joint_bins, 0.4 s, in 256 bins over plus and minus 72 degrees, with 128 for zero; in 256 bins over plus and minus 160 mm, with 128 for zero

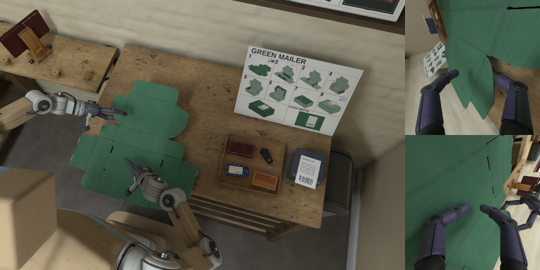R joints 14 20 -47 103 -31 -38 27, 358 6 889, 40 65 -64, 26 59 76, 20, tips 0 -15 143, 0 22 146. L joints 58 29 -78 57 -32 26 31, 529 112 933, 28 -81 -51, 2 54 -84, 55, tips 0 37 147, 0 -35 146. Torso joints 604. Base. Camera 69 -373 2073, 38 12 -92, 29 -96 0

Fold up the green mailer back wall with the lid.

128 128 128 128 128 128 128 76 128 123 129 128 128 128 131 137 116 147 140 126 112 106 128 127 127 128 128 128 128 128 128 128
